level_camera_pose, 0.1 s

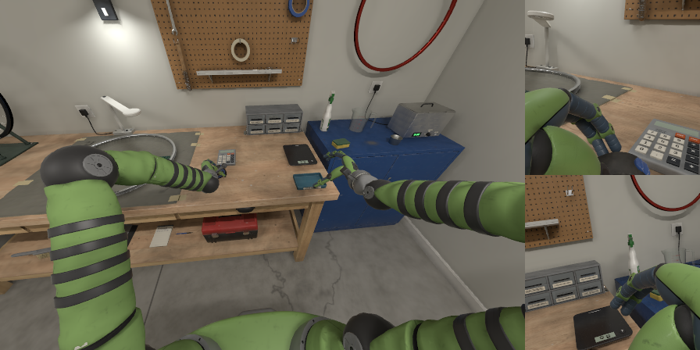R 228 433 517, -49 67 56, 46 -35 82, 118, tips 15 -28 141, 23 110 144, 6 110 144. L -232 593 709, 21 72 66, 74 33 -59, 67, tips 15 0 145, 23 -82 144, 6 -82 144. Camera 1515, 0 66 75, 100 0 0
R557608379451567556546465582118t500500500i500500500m500500500 L442648427521572566574533441067t500500500i500500500m500500500

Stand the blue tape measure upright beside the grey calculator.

R557608379451566556546465582118 L442648427521573566574533441057t499495501i500505500m500505500
